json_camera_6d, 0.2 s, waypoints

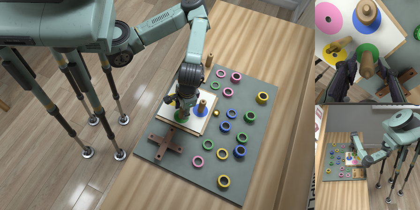R 104 23 977, 0 48 87, 31 83 -46, 46. Base. Camera 1819, 0 -48 -88
{"arm": {"position": [0.104, 0.023, 0.977], "rotation": [0.950, -0.275, 0.149, 0.313, 0.830, -0.461], "gripper": 0.046}, "base": [0.000, 0.000, 0.000]}

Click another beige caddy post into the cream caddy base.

{"arm": {"position": [0.105, -0.007, 0.925], "rotation": [0.950, -0.272, 0.154, 0.313, 0.831, -0.460], "gripper": 0.046}, "base": [0.000, 0.000, 0.000]}
